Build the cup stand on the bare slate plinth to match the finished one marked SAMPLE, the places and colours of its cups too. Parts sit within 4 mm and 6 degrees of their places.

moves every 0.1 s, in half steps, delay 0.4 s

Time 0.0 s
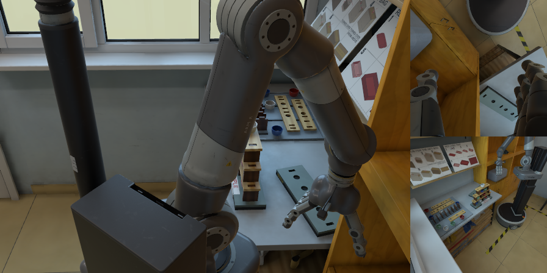C536 R575698412500600500422500563152t500408676i530590678m500590678r470590678e517554386

hold
B500500501
B500500505
B500500511
B500500517
B500500523
B500500528
B500500532
R498500501 B500500537
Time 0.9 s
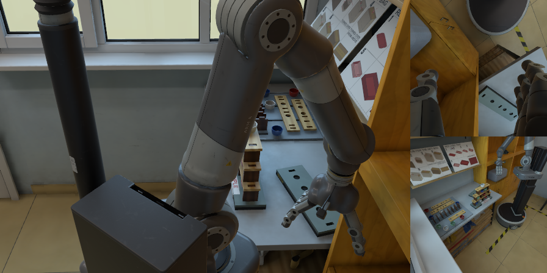C536 R574698414500600500421500561152t500408676i530590678m500590678r470590678e516554387

B500500542
B500500547
B500500551
B500500555
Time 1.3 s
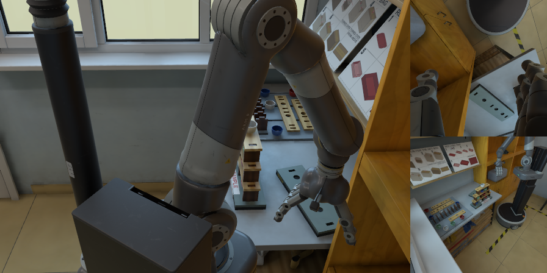C536 R570698422500600500416500554152t500408676i530590678m500590678r470590678e514554390

B500500559
B500500563
B500500567
B500500570
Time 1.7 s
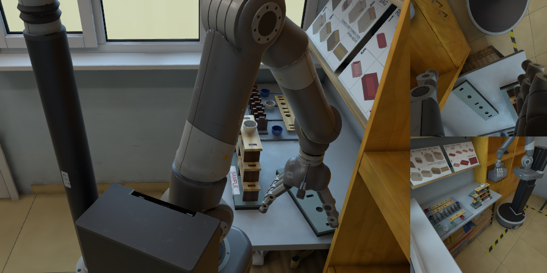C536 R560698434500600500408500540152t500408676i530590678m500590678r470590678e510554394

B500500573
B500500575
B500500577
R498500500 B500500579
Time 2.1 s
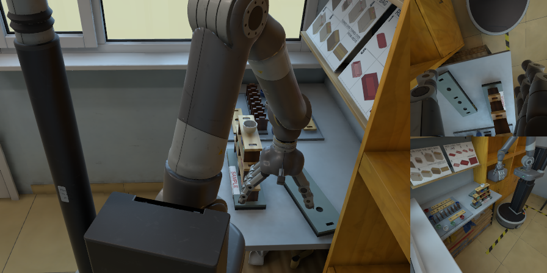C536 R545698447500600500402500521152t500408676i530590678m500590678r470590678e504554398

B500500581
B500500583
B500500583
B500500583
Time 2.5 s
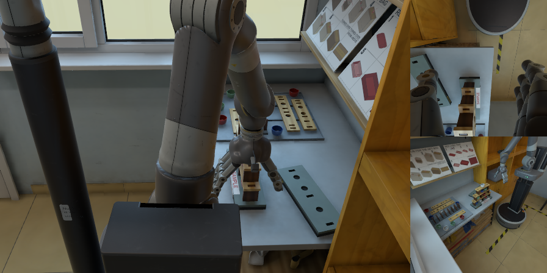C536 R525698458500600500400500498152t500408676i530590678m500590678r470590678e496554401

B500500584
B500500584
B500500583
B500500582
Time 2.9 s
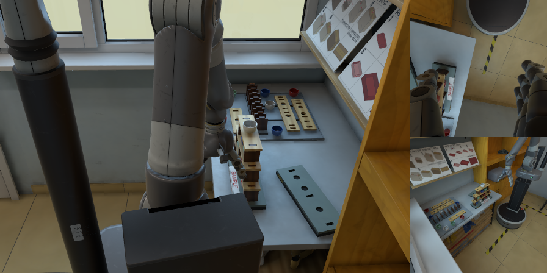C536 R499699465500600500404500472152t500408676i530590678m500590678r470590678e487554402

B500500581
B500500580
B500500578
B500500575
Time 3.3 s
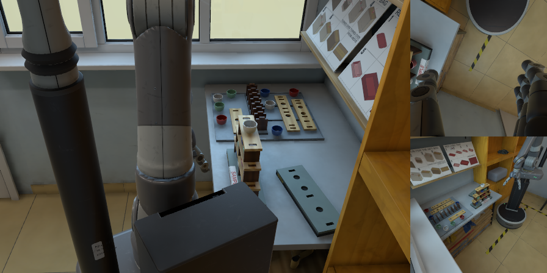C536 R474699465500600500414500448152t500408676i530590678m500590678r470590678e477554401

B500500573
B500500570
B500500566
R501500501 B500500563
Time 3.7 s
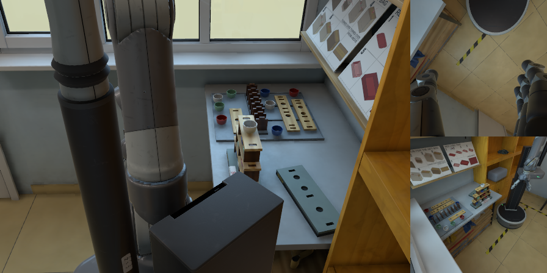C536 R450699459500600500430500429152t500408676i530590678m500590678r470590678e469554398

B500500559
B500500555
B500500551
B500500546
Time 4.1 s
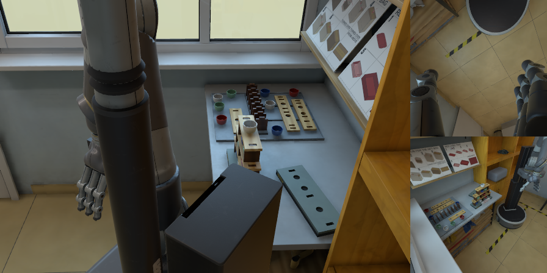C536 R431699449500600500446500416152t500408676i530590678m500590678r470590678e463554393

B500500541
B500500537
B500500532
B500500527
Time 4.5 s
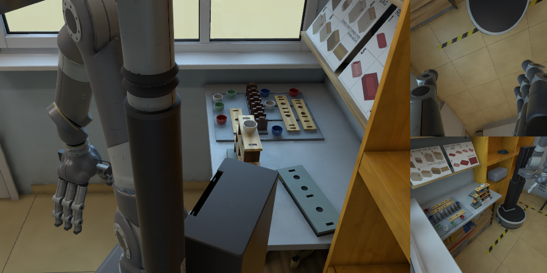C536 R418699439500600500461500408152t500408676i530590678m500590678r470590678e459554389

B500500522
R501500502 B500500516
B500500510
B500500505
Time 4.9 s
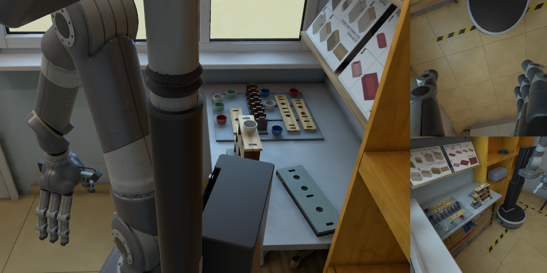C536 R411699431500600500472500404152t500408676i530590678m500590678r470590678e457554386

B501500500
B504500495
B509500489
B514500484
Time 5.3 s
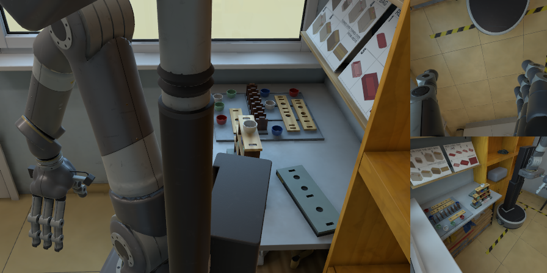C536 R408699427500600500476500403152t500408676i530590678m500590678r470590678e456554385

B518500479
R501500502 B522499473
B526499468
B530499466
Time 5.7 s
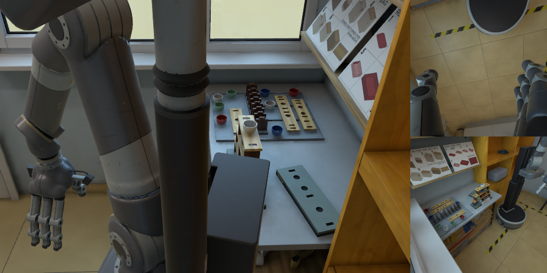C536 R407698430500600500474500403152t500408676i530590678m500590678r470590678e453554387

B534499461
B539498455
B542498451
B545498449
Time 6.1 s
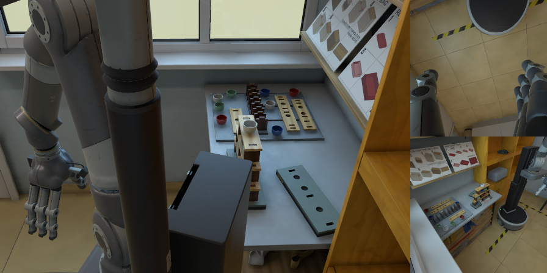C536 R403698439500600500466500406152t500408676i530590678m500590678r470590678e444554393

B549497444
B552497439
R500500503 B555497437
B558496434
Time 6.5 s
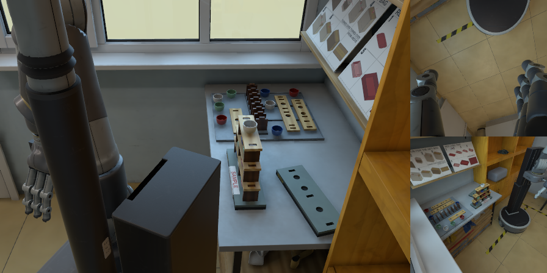C536 R397699456500600500452500412152t500408676i530590678m500590678r470590678e431554405

B560496430
B562496429
B564495426
B566495423
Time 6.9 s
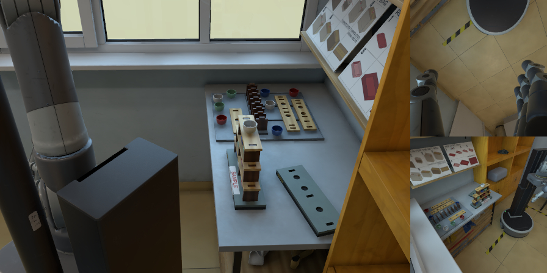C536 R393698480500600500436500423152t500408676i530590678m500590678r470590678e417554424

B568495422
B569495421
B570494419
B571494418
